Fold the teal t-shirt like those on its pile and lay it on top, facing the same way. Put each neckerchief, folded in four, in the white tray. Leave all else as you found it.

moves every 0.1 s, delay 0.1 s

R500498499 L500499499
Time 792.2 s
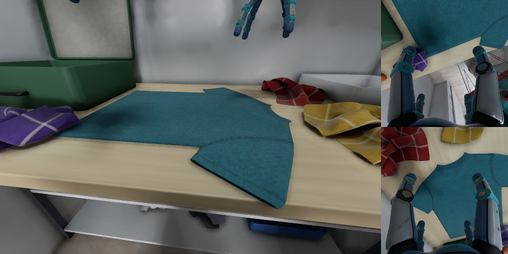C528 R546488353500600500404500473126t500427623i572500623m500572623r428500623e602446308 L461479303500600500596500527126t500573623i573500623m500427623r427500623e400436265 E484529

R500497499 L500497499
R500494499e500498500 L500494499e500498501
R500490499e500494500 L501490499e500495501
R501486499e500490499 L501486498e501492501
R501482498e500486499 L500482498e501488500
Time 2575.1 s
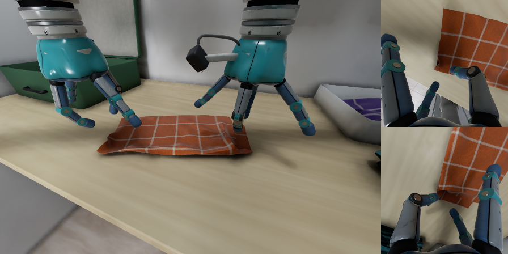C534 R524531304502600505554495584033t500477623i591500613m500523623r404500608e590451289 L458531309502600505551495586034t500524623i596500608m500476623r404500609e387471291 E504534

R498496517497515502500 L500496514497516501500
R498497517498516501500 L500497513498515501500
R499498516499516500500 L501498512499514501500
R498499515500516500500e492500502 L500500512500514501500
R498499515501516500500e492500502 L499500512500514500500
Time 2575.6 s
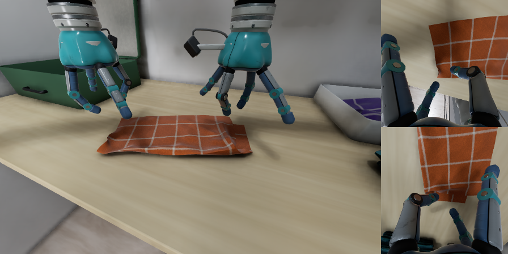C534 R523530314501600499577500564033t500477623i590500614m500523623r404500608e587453290 L458529317501600500574500568034t500524623i596500608m500476623r404500609e390470293 E504534

R498500515501516500500e492501502 L500500512500513500500
R498501516500516500500 L500501512501513500500
R499502517500516500500 L500502512501513500500
R499503516500516500500 L500503513500513500500
R499504516501516500500 L500504512500514500500
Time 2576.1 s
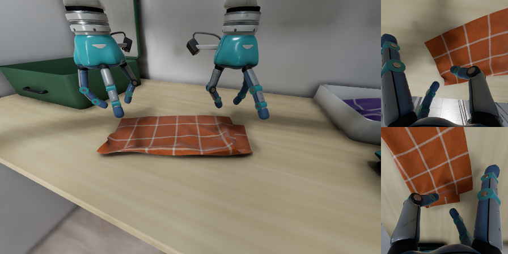C534 R522531323500600499593500537033t500477623i590500614m500523623r404500608e583454291 L458531324500600500588500547034t500524623i596500608m500476623r404500609e392471294 E504534

R499504516501516500500 L500504512501513500500
R498505515500515500500 L499505511501512500500
R498505514500513500500 L499505510500511500500
R499504511501510500500 L500504508500509500500
R499502507501507500500 L500503505500506500500
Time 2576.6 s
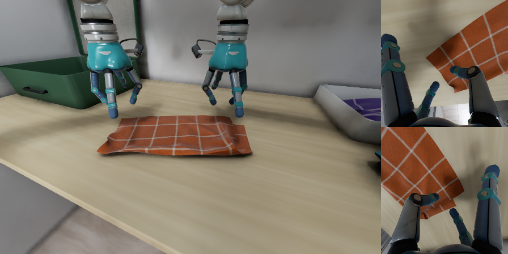C534 R522535332500600499600500509033t500477623i590500614m500523623r404500608e578458293 L458534331500600500597500524034t500524623i596500608m500476623r404500609e395473296 E504534

R499501503
R500499500500501500500
hold
hold
R499501502i506500495m500499500 L500500502500501500500m500501500
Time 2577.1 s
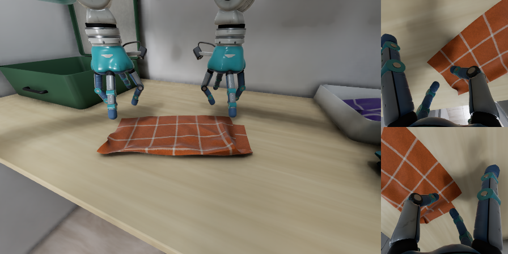C534 R521536334501600499600500503033t500477623i590500614m500523623r404500608e576459293 L458535332500600500598500519034t500524623i596500608m500476623r404500609e396474296 E504534

R499503504500501500500i504500497 L500503505t500496499i498500501m500506498r501500501
R499507506500502500500 L500507508500502500500t500499500i500500499m500501500r500500499
R499509507500503500500i503500497 L500509509500503500500i501500499
R499511507500503500500i503500497 L500511509501503500500
R499512506501503500500 L500512508501503500500i500500501r497500497
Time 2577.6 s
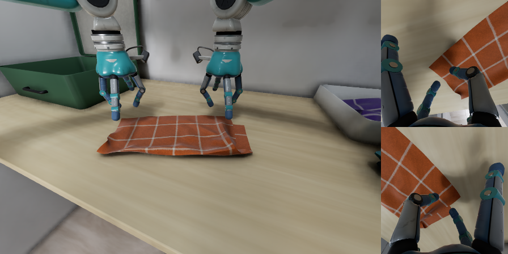C534 R521539337500600499600500500032t500477623i594500611m500522623r404500608e574462293 L458538336500600499599500516030t500522623i595500609m500479623r405500610e398475297 E504534

R499514503501503500500 L500513504500503500500i500500501r497500497
R500514501 L500514502
R500513500 L500514500r497500497
R500512499 L500513499i501500499
R500509499 L500509499
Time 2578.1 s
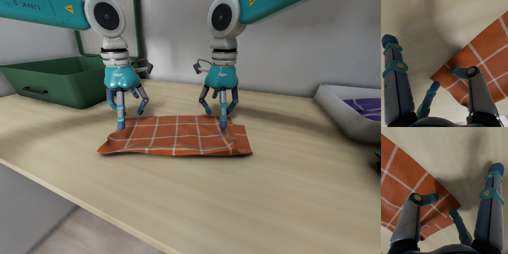C534 R521547339500600500600500496032t500477623i593500611m500522623r404500608e571468294 L459546338500600500599500512031t500523623i595500610m500478623r407500611e400480297 E504534

R500506499 L500506499
R500503499
L499501499
Rt500501500m500501500
hold
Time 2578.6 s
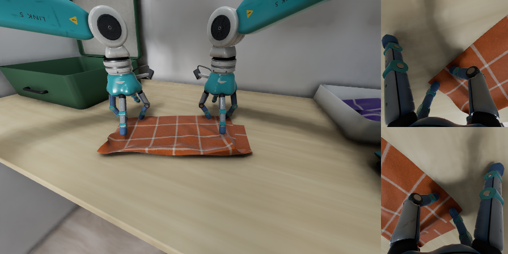C534 R521550340500600500600500496032t500477623i593500611m500522623r404500608e571470294 L459549338501600500599499512030t500522623i595500609m500478623r407500611e400481297 E504534

Rt500503500m500497500 Lt500497501i501500499m500504500r497500497
R499501499t500504500 L500501499
R498501499m500496500 L501501499t500496500m500505500
R498501499t500504501m500496501 L501501499t500495500m500505500
R498501499t500504501m500496501 L501501499t500495500m500505500
R498501499t500504500m500496500 L501501500t500495500m500505500
R498501499t500505500m500495500 L501501500t500495500m500505500
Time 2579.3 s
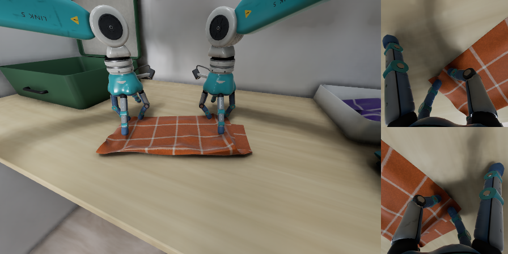C534 R520550340500600500600500496021t500483623i593500611m500517623r404500608e570470294 L460549338501600500599499512019t500516623i595500610m500484623r407500611e401481297 E504534

R498501499t500505500m500495500 L501501499t500495500m500505500
R498501499t500505500m500495500 L501501499t500495500m500506500
R498501499t500506500m500494500 L501502500t500494500m500506500
R498502499t500506500m500494500 L501502500t500494499m500506499
R498502499t500506499m500493499 L501502499t500500499m500507499
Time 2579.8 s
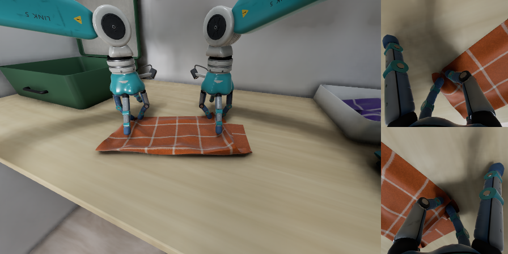C534 R518550340500600500600500496011t500489624i593500611m500513624r404500608e569470294 L461549339501600500599499512007t500510624i595500610m500490624r407500611e402482298 E504534

R498502499t500500499m500493499 L501502499m500507501
R498502499m500494499 L501502500m500507502
R498502499m500493501 L502502500m500507500
Rm500494502 Lt500489495i500500499m500515488r498500498
Rt500506498m500490498 Lt500479487i498500502m500526473r501500500
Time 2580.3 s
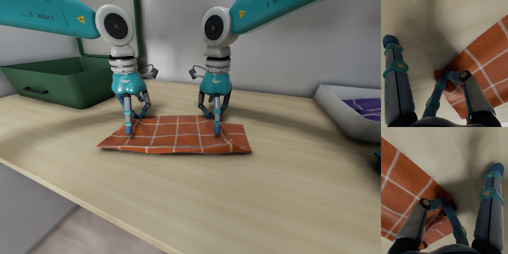C534 R518550340500600500600500496001t500490623i593500611m500504624r404500608e567471294 L462549339500600500599500512000t500511623i595500610m500500625r407500611e403482298 E504534

Rt500518490i501500499m500479482r503500502 Lt500473479i495500504m500531461r503500502
R499503499t500528480i498500502m500469465r505500504 Lt500475480i495500504m500532464r504500503
Rt500529477i495500504m500466460r505500504 Li495500504m500532465r503500502
Rt500527479i495500504m500466463r505500504 Lt500476481i495500504
Rt500525480i495500504m500466464r505500504 Lr501500500
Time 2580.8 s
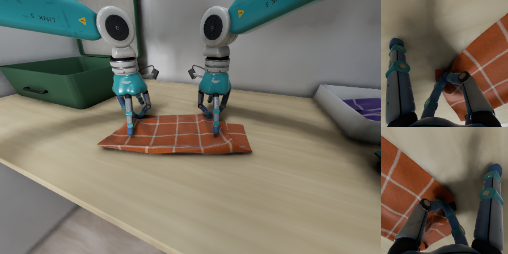C534 R517550340500600500600500496000t500494622i591500613m500502623r408500612e567471294 L462550339501600500599499512000t500507621i589500615m500500622r414500617e403482298 E504534

Ri496500503r506500504
Rr506500504
Ri498500501r506500503
R501500499r506500503 L500499499
R501497499r505500503 L500496499
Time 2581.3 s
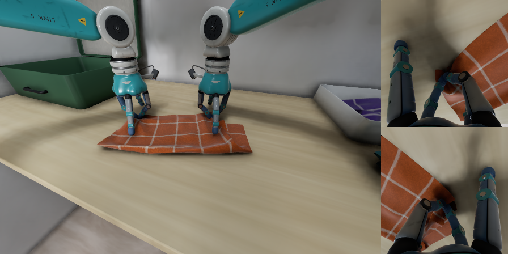C534 R517550340500600500600500496000t500494622i585500617m500502623r416500617e567471294 L462550339501600500599499512000t500507621i585500617m500500622r419500620e403482298 E504534

R501493498i497500502 L500493499
R500488498i496500502r503500502 L500488498
R499484498r504500502 L501484498
R499482498r504500502 L501482498500501500500
R499481497500501500500i497500501 L500482497
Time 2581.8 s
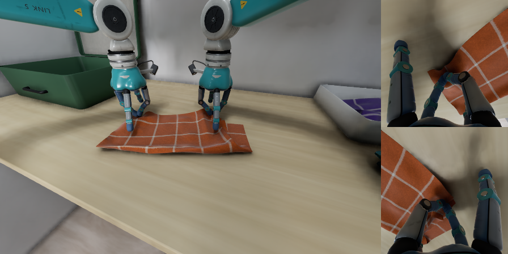C534 R517546339500600500600500496000t500494622i581500620m500502623r422500620e568468294 L462546338500600500599500512000t500506621i585500617m500500622r419500620e403480298 E504534

R499480495i496500502 L500481496500501500500
R499480494500501500500i496500502 L500481496500501500500
R499481492 L500481495500502500500
R499481491500501500500 L500482494
R499482489 L501482493500501500500t500482487i496500502m500527475r499500499
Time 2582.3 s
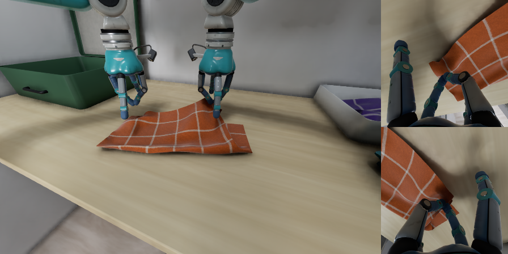C534 R517536337500600500600500495000t500494622i576500622m500502623r424500622e571461293 L462536337500600500600500510000t500506621i585500617m500500622r419500620e401475298 E504534

R499483488500501500500i499500500 L500482492500501500500t500488492i494500503m500519484r501500500
R498484488 L500483492500501500500t500495496i494500503m500510492r501500501
R498485489499501500500 L500486492500501500500t500502500i494500503m500501498r498500499
R499489491 L500489494t500502500i498500501m500501499r492500495
R500492492 L500491495500501500500i501500499m500501499r491500494
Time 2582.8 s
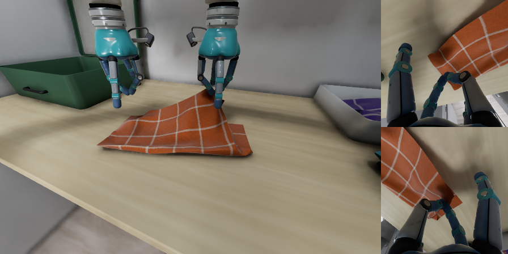C534 R516528331500600500600500493000t500494622i575500622m500502623r424500622e574454293 L462528333500600500600500507000t500508621i579500621m500498622r422500622e399470298 E504534

L500495497i505500497r491500494
Lt500503501i519500487m500496501r485500489
Lt500501501i517500488
Lt500500501m500498501
Lm500500501
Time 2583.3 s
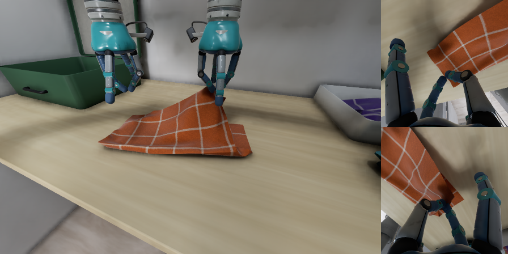C534 R516526330500600499600500493000t500494622i575500622m500502623r424500622e575453292 L462526332500600500600500507002t500511622i592500612m500496622r408500613e398469297 E504534

Lt500498501
R499498497 Lt500497500m500501500
R499498495499500500500 Lt500496500m500501500
R499498492497501501500 Lt500496500m500501500
R499498489495501501500 Lt500496500
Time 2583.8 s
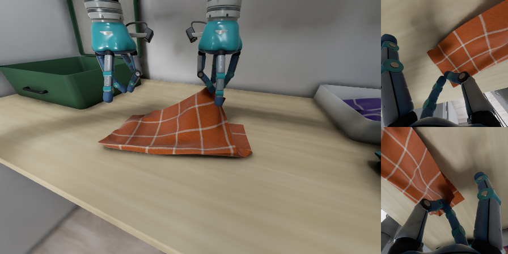C534 R515526329500600499600500493000t500494622i575500622m500502623r424500622e575453292 L462526332500600500600500507000t500508623i596500608m500495623r405500610e398469297 E504534

R498498487495500500500 Lt500492495i499500501m500513492
R497498486494500500500 Lt500482488i497500503m500528479r502500502
R497499486494500500500e499501500 Lt500483488i495500504r507500505
R498500486494500501500 Lt500491494i495500504m500517489r507500506
R498501486495500501500 Lt500498498i495500504m500506497
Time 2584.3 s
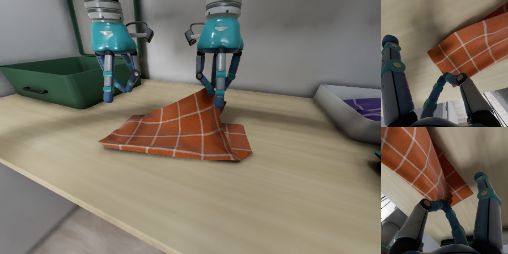C534 R514526322500599488600500492000t500494622i575500622m500502623r424500622e575453292 L462526332500600500600500507000t500505622i594500611m500497623r407500612e398469297 E504534

R498503487496500500500 Lt500500498i495500504m500504497r506500504
R498506488497500500500 Li494500504m500503497r502500502
R499507489497500500500 Lr500500499
R500506491497500500500 Lt500498499r499500499
R499504493
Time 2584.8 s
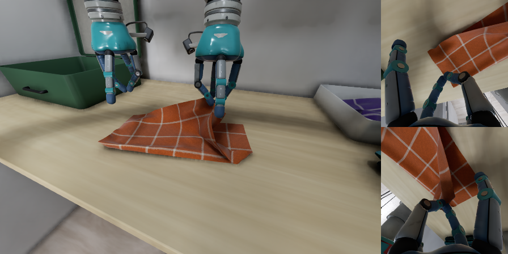C534 R513528315499598481600500492000t500494622i575500622m500502623r424500622e576456292 L462526332500600500600500507000t500507622i586500616m500497622r414500616e398469297 E504534

R499502496 Li501500500r501500500
hold
hold
Li501500499r499500500
Li502500498
R501500501
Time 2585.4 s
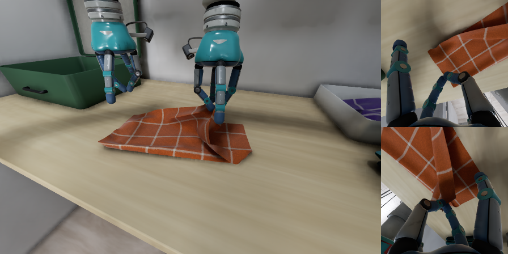C534 R513530314499598479600500492000t500494622i575500622m500502623r424500622e576456293 L462526332500600500600500507000t500507622i586500616m500497622r414500616e398469297 E504534

R503501503 Li499500500
R505502505501501500500 Li499500501
R506503507
R506505508501501500500
R507506509502500500500
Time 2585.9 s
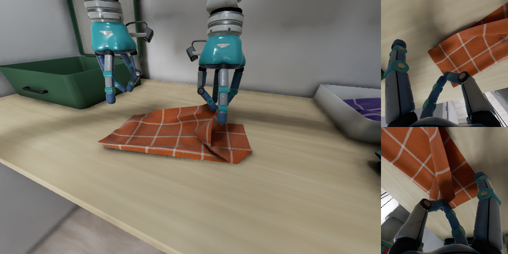C534 R515532317499598480600500491000t500494622i575500622m500502623r424500622e577458293 L462526332500600500600500507000t500507622i587500616m500497622r413500616e398469297 E504534

R507506509502501500500
R506506509502501499500
R505506509502501499500
R505507509503501500500
R505508508503501500500
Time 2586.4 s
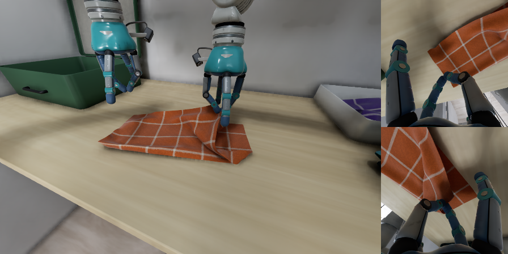C534 R519536322499599484599499490000t500494622i575500622m500502623r424500622e577460293 L462526332500600500600500507000t500507622i586500616m500497622r413500616e398469297 E504534

R505507508503502500500 Lm500504498
R504508508503502499500
R505509508503501499500
R504509507503501500500
R504508507
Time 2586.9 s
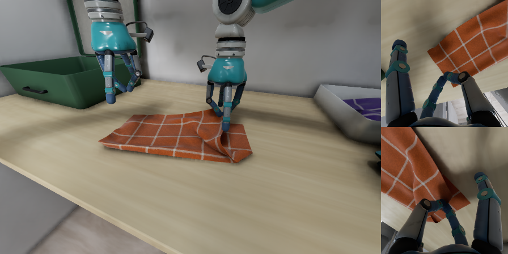C534 R521542327499599489599499487000t500494622i575500622m500502623r424500622e577463293 L462526332500600500600500507000t500507622i586500616m500497622r413500616e398469297 E504534

R504508506502501500500
R503508505502501500500
R502506504502501500500
R501503502
R500501500 Lt500497499
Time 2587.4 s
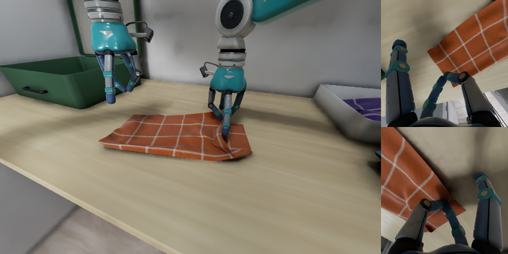C534 R523546330499600492599500486000t500494622i575500622m500502623r424500622e577466293 L462526332500600500600500507000t500507622i586500616m500497622r413500616e398469297 E504534

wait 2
Lt500498499m500504498
hold
R500499500501500499500
R501500501502501499500
R501502501502501500500
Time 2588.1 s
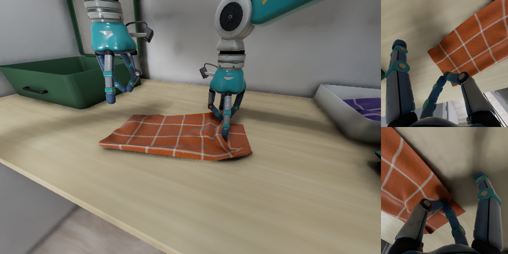C534 R523547331500600493599499486000t500494622i575500622m500502623r424500622e577466293 L462526332500600500600500507000t500507622i586500616m500496622r413500616e398469297 E504534

R502503501503500500500
R502503501503500500500
R501503501503500500500
R501503501503500500500
R501502501
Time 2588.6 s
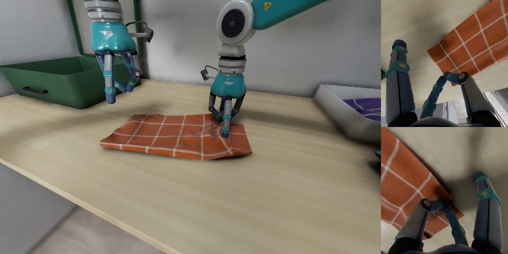C534 R524549332500600499599500485000t500494622i575500622m500502623r424500622e578466293 L462526332500600500600500507000t500507622i586500616m500496622r413500616e398469297 E504534

R501500500e498496500
Re499498500
hold
hold
hold
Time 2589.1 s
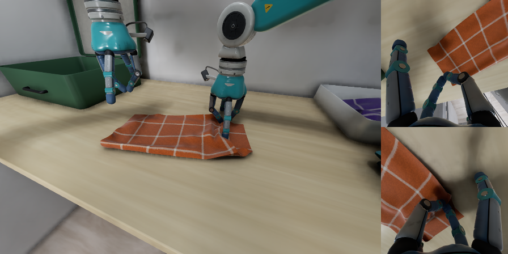C534 R524550332500600500599500485000t500494622i575500622m500502623r424500622e578466293 L462526332500600500600500507000t500507622i586500616m500496622r413500616e398469297 E504534

R501499499t500523482i502500499m500468467r499500499
R503499499t500514491i509500496m500480483r491500496
R503499499t500500499i513500493m500500497r486500492
R503499499t500496501i515500491m500508500r482500488
R503499499t500491502i511500492m500512500r487500490
R504499499i509500493
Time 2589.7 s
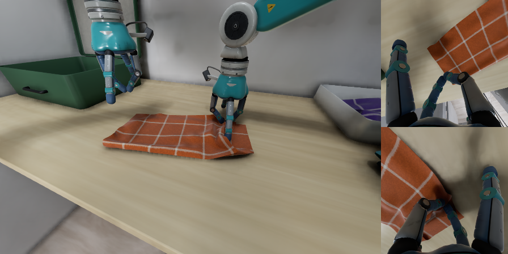C534 R525550332500600499599500485002t500491622i590500614m500507622r409500613e579466293 L462526332500600500600500507000t500507622i586500616m500496622r413500616e398469297 E504534

R503499499t500491501m500511501
R502499498t500492501i503500497m500507501
R503499498t500491501i502500498m500507501
R503499499t500490501m500508501
R503499499t500491501m500508501
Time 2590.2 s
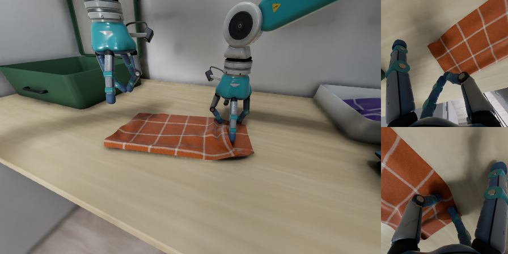C534 R527550332500600500599500485025t500480623i595500609m500518623r404500608e580465293 L462526332500600500600500507000t500507622i586500616m500496622r413500616e398469297 E504534

R503499499t500491500m500510500
R503499499t500493500
R502499499m500507501
R501499499t500503499m500495499r500500501
Rt500515495i497500503m500480493r502500502
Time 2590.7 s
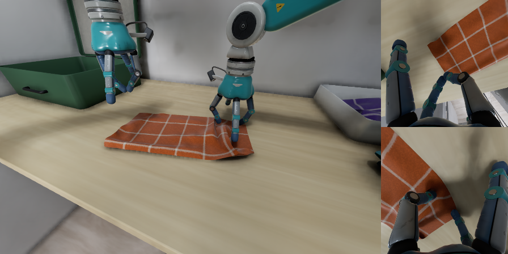C534 R529550332500600499599500485043t500471623i596500609m500527623r404500608e582465293 L462526332500600500600500507000t500507622i586500616m500496622r413500616e398469297 E504534

Rt500524489i495500504m500468483r505500504
Rt500525487i495500504m500467479r505500504
Rt500491505i502500498m500514506r498500498
Ri505500496r496500497
Rm500522511
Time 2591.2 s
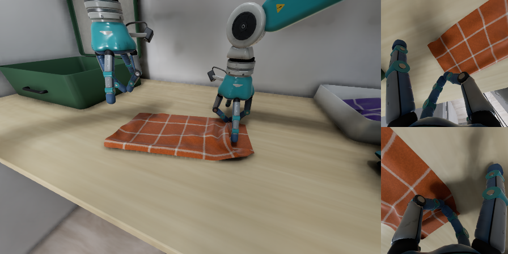C534 R529550332500600499599500485008t500486619i593500611m500508616r407500611e582465293 L462526332500600500600500507000t500507622i586500616m500496622r413500616e398469297 E504534

hold
hold
Rt500498500
Rt500497500m500502501
Rm500503501
hold
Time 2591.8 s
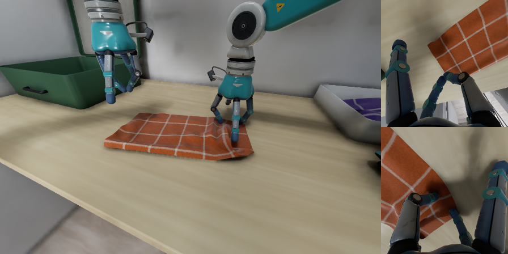C534 R529550332500600499599500485034t500475623i597500608m500523623r404500608e582465293 L462526332500600500600500507000t500507622i586500616m500496622r413500616e398469297 E504534

Rt500500501
Rt500498501m500506501
R500497499t500489500m500516500 L497496499500499500500t500502499i502500499m500500499r499500499
R501495499t500487500m500517500 L492493498500497500500t500512501i506500496m500487501r495500496
R500491499t500491500m500512500 L487489497500494500500t500520501i507500494m500476502r491500493
R499487499t500498500m500502500 L483486496500492500500t500520501i507500494m500475501r491500493
R500485499t500501500m500497500 L479483496500491500500i506500495m500483500
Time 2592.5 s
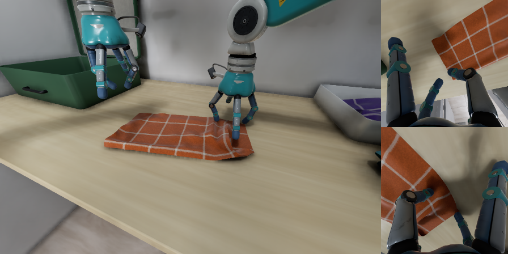C534 R529547332500600499599500485061t500464623i597500608m500538623r404500608e582464292 L458523331500600500599500513025t500521623i591500613m500482624r408500612e395468296 E504534

R500484500e502496500 L476482495500490500500t500505500i506500495e481486488
R498483499t500501500e500489500 L475481494500489500500i503500497m500497500
R497483498 L474481493500487500500
R491481496 L473481491500485500500
R484479494 L473480491500484500500t500499500i503500497m500501500
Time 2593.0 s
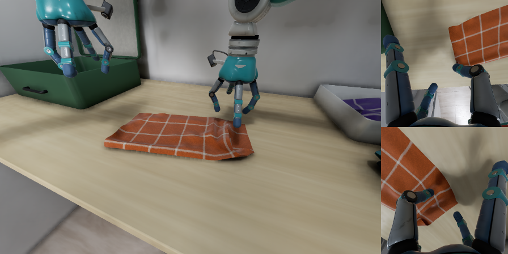C534 R528539331500600500599500485057t500465623i597500608m500535623r404500608e583459292 L444513329500600500594500534046t500530623i594500610m500471623r404500608e385462289 E504534

R479482491 L475482490500484500500i503500497
R476486491 L476484490499484500500
R475491492 L479486491499485500500i503500497
R475496492 L483489492500487500500
R474499491 L486491492500488500500
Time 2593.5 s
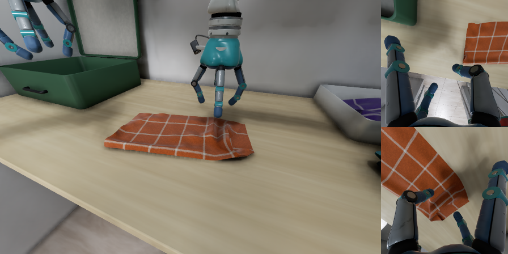C534 R515532327500600500599500485057t500465623i597500608m500535623r404500608e576455292 L432505324501600500580500560044t500529623i594500611m500471623r404500608e375456280 E504534

R472500491 L487492492500489500500
R472500492 L489494493500490500500
R473501493 L491495493500491500500
R477502494 L494496495500492500500
R483502495 L497497497500494500500
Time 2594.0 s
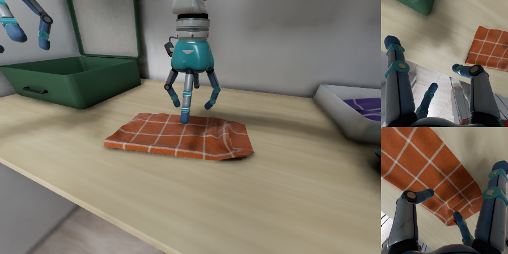C534 R500533324500600499599500485057t500465623i597500608m500535623r404500608e563456293 L425502321501600500566500575044t500529623i594500611m500471623r404500608e370454274 E504534

R490501497 L499498498
hold
hold
R500501499
R499505498
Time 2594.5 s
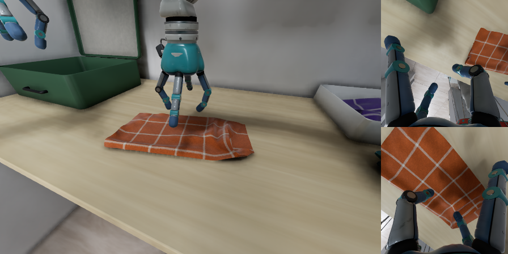C534 R497534323500600500599500485057t500465623i597500608m500535623r404500608e559458293 L425502320501600500564500577044t500529623i594500611m500471623r404500608e370454273 E504534

R498509497 L500499499
R498511498
R498513498
R498516498
R499516498
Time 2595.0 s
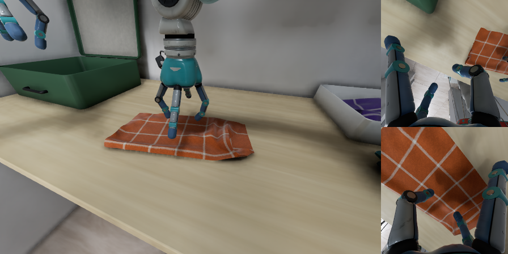C534 R496541322500600499599500485057t500465623i597500608m500535623r404500608e558461293 L425502320501600500564500577044t500529623i594500611m500471623r404500608e370454273 E504534

R500516499
R500515499
R500512499
R500509499
R500507499
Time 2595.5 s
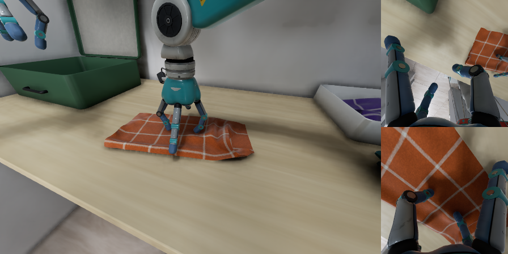C534 R496549322500600499599500485057t500465623i597500608m500535623r404500608e556467293 L425502320501600500564500577044t500529623i594500611m500471623r404500608e370454273 E504534

hold
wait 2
Rt500505500m500496500
hold
Rt500505500
Rt500505500m500496500
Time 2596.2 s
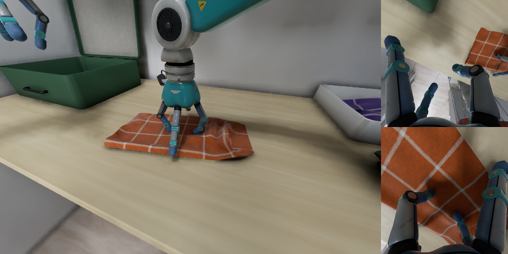C534 R495550322500600500599500485053t500468623i597500608m500534623r404500608e556468293 L425502320501600500564500577044t500529623i594500611m500471623r404500608e370454273 E504534

Rt500505500
Rt500505500m500496500
Rt500505500m500496500
Rt500505500
Rt500505500m500496500
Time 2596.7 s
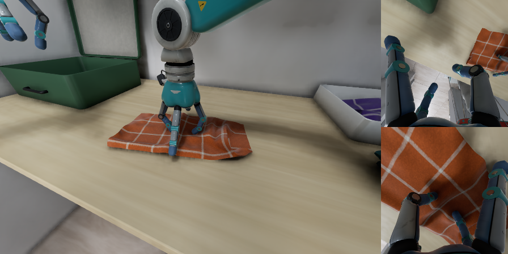C534 R495550322500600500599500485043t500474623i597500608m500531623r404500608e556468293 L425502320501600500564500577044t500529623i594500611m500471623r404500608e370454273 E504534

Rt500504500
Rt500504500m500496500
Rt500504501m500497501
Rt500504501m500497501
Rt500504500m500496500
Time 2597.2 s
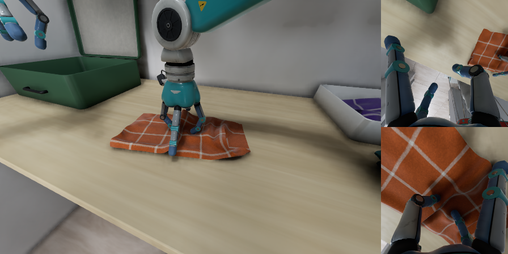C534 R495550322500600500599500485033t500481623i597500608m500528623r404500608e556468293 L425502320501600500564500577044t500529623i594500611m500471623r404500608e370454273 E504534

Rt500505500m500495500
Rt500505500m500495500
Rt500504500m500496500
Rt500504500m500496500
Rt500504500m500496500
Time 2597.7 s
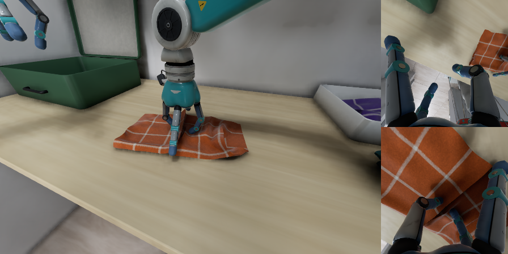C534 R495550322500600500599500485021t500488623i597500608m500523623r404500608e556468293 L425502320501600500564500577044t500529623i594500611m500471623r404500608e370454273 E504534

Rt500504500
Rm500496500
Rt500499500m500496500
Rm500496500
Rm500496500
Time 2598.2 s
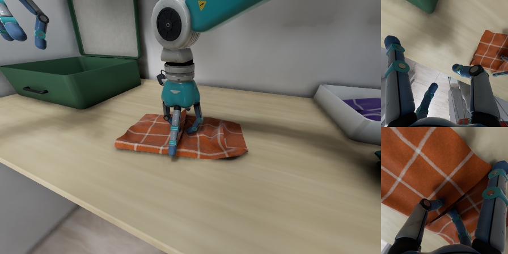C534 R495550322500600500599500485014t500491623i597500608m500518623r404500608e556468293 L425502320501600500564500577044t500529623i594500611m500471623r404500608e370454273 E504534

Rm500496500
Rm500496500
Rm500496500
Rm500496500
Rm500496500
Rm500496500
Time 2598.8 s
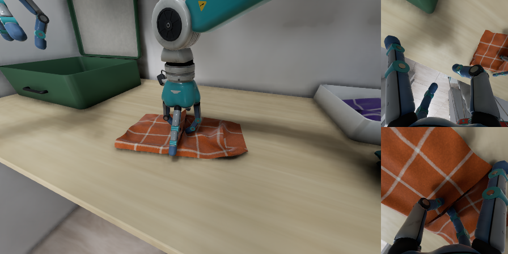C534 R495550322500600500599500485009t500491623i597500608m500513623r404500608e556468293 L425502320501600500564500577044t500529623i594500611m500471623r404500608e370454273 E504534

Rm500496500
Rm500496500
Rm500496500
Rm500496500
Rt500505498m500494497
Rt500516491i497500502m500479486r502500502
